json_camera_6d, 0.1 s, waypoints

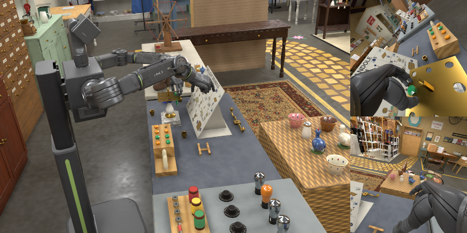R 118 -112 1422, 11 55 83, 99 -1 -12, 53, tips 12 -5 104, 12 84 105, 5 37 62, -8 34 55, -18 33 50. L 7 -136 1970, 7 88 47, -58 -35 74, 32, tips 13 -17 104, 20 -62 105, 5 -62 105, -8 -34 51, -19 -33 46. Base. Camera 961, -7 -89 -46
{"right": {"position": [0.118, -0.112, 1.422], "rotation": [0.058, -0.836, 0.545, 0.992, -0.012, -0.125], "gripper": 0.053, "thumb": [0.012, -0.005, 0.104], "index": [0.012, 0.084, 0.105], "middle": [0.005, 0.037, 0.062], "ring": [-0.008, 0.034, 0.055], "little": [-0.018, 0.033, 0.050]}, "left": {"position": [0.007, -0.136, 1.970], "rotation": [-0.812, 0.322, -0.487, -0.579, -0.345, 0.738], "gripper": 0.032, "thumb": [0.013, -0.017, 0.104], "index": [0.020, -0.062, 0.105], "middle": [0.005, -0.062, 0.105], "ring": [-0.008, -0.034, 0.051], "little": [-0.019, -0.033, 0.046]}, "base": [0.000, 0.000, 0.000]}

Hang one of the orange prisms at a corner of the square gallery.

{"right": {"position": [0.118, -0.112, 1.422], "rotation": [0.053, -0.841, 0.538, 0.992, -0.016, -0.122], "gripper": 0.053, "thumb": [0.012, -0.006, 0.104], "index": [0.012, 0.083, 0.105], "middle": [0.005, 0.037, 0.061], "ring": [-0.008, 0.034, 0.055], "little": [-0.018, 0.033, 0.049]}, "left": {"position": [0.006, -0.136, 1.971], "rotation": [-0.812, 0.322, -0.487, -0.579, -0.345, 0.739], "gripper": 0.033, "thumb": [0.013, -0.016, 0.104], "index": [0.020, -0.062, 0.105], "middle": [0.005, -0.061, 0.105], "ring": [-0.009, -0.033, 0.054], "little": [-0.018, -0.033, 0.049]}, "base": [0.000, 0.000, 0.000]}
